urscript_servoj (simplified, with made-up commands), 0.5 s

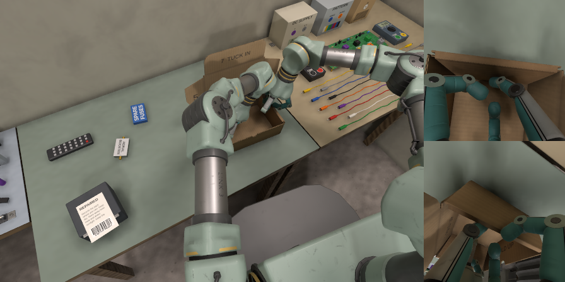R joints 96 36 -105 85 -96 82 15, 557 -169 54, -2 26 -97, -99 -11 -1, 10, tips 0 0 147, 17 10 108, -16 10 108. L joints 98 -13 -124 56 -112 115 65, 537 15 37, -4 50 -86, 76 58 30, 10, tips 0 -2 146, 16 -9 109, -17 -9 108. Torso joints 260. Base. Camera 93 215 763, 49 -18 -85, -34 -94 1
right: servoj([1.6821, 0.6346, -1.8307, 1.4829, -1.6754, 1.4319, 0.2547])
right: rq_move(238)
right: set_thumb([0.000, 0.000, 0.147])
right: set_index([0.017, 0.010, 0.108])
right: set_middle([-0.016, 0.010, 0.108])
left: servoj([1.7182, -0.2262, -2.1597, 0.9693, -1.9594, 2.0155, 1.1363])
left: rq_move(236)
left: set_thumb([0.000, -0.002, 0.146])
left: set_index([0.016, -0.009, 0.109])
left: set_middle([-0.017, -0.009, 0.108])
set_torso([0.260])
set_base([0.000, 0.000, 0.0000])

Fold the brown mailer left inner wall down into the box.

right: servoj([1.6621, 0.6346, -1.8311, 1.4781, -1.6752, 1.4160, 0.2577])
right: rq_move(230)
right: set_thumb([0.000, -0.001, 0.147])
right: set_index([0.021, 0.012, 0.118])
right: set_middle([-0.016, 0.009, 0.108])
left: servoj([1.6837, -0.2325, -2.1637, 0.9475, -1.9735, 1.9982, 1.1896])
left: set_thumb([0.000, 0.003, 0.148])
left: set_middle([-0.017, -0.010, 0.108])
set_base([0.000, 0.000, 0.0001])
